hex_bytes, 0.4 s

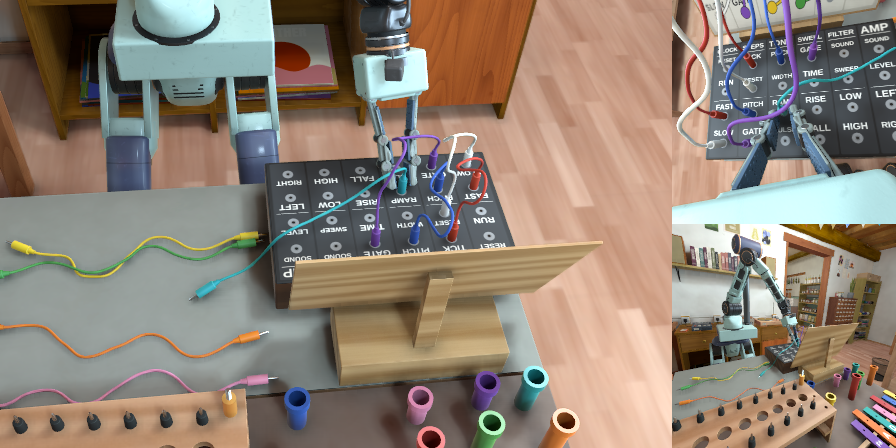R 138 843 827, 16 84 -52, -96 0 -30, 20. Base. Camera 933, 4 76 65, 100 -5 0

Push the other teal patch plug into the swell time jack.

80080A7B380B802807DA7800800800
